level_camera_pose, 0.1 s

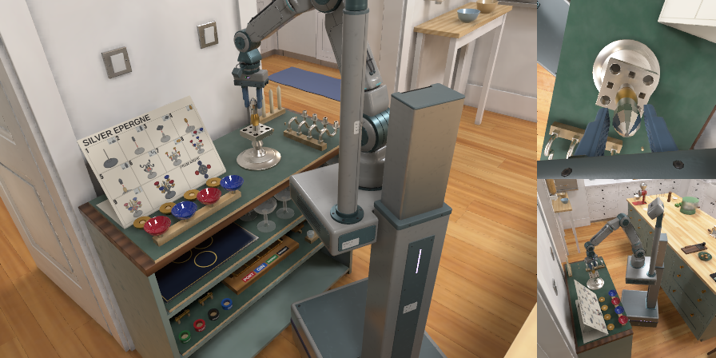R -94 599 1377, 0 100 0, -93 0 36, 38. Base. Camera 839, -4 55 83, 100 7 0
R476650594500600500407500536038 B500500500

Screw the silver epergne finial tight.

R477650594500600500401500485038
